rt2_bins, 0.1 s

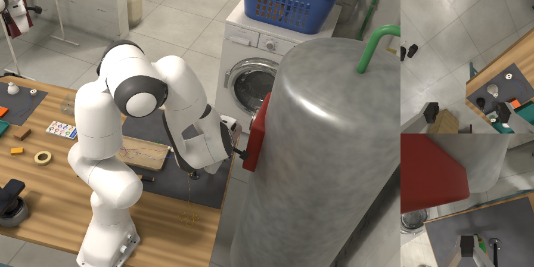R 407 -647 158, 28 -34 -90, -90 24 -37, 0. L 722 419 227, 6 -2 -100, -62 -79 -2, 80. Camera -525 -775 1218, 68 17 -72, 32 -95 7

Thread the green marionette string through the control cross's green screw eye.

0 128 128 128 128 128 128 255 128 128 128 128 128 128 0
